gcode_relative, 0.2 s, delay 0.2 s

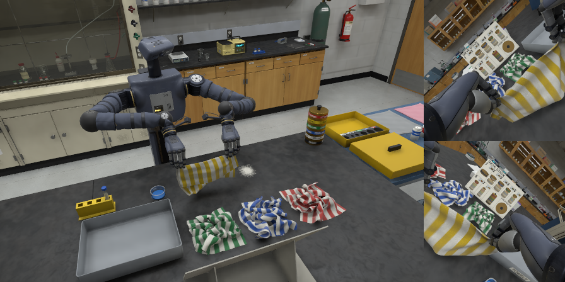R 591 -47 183, 23 1 -97, 97 2 23, 0, tips 14 43 124, 18 53 126, 4 49 125, -13 47 122, -27 49 110. L 612 166 181, 22 -7 -97, -93 30 -23, 0, tips 15 -37 125, 20 -52 126, 5 -49 126, -13 -47 121, -27 -49 109. Base. Camera 1549 -281 899, -79 31 -52, 40 92 -5

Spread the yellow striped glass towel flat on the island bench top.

T1 G91 G1 X-14.4 Y4.1 Z17.1 A0.0 B0.9 C0.0 S0.0
T2 G91 G1 X-14.5 Y4.0 Z17.5 A-0.2 B0.8 C0.2 S0.0
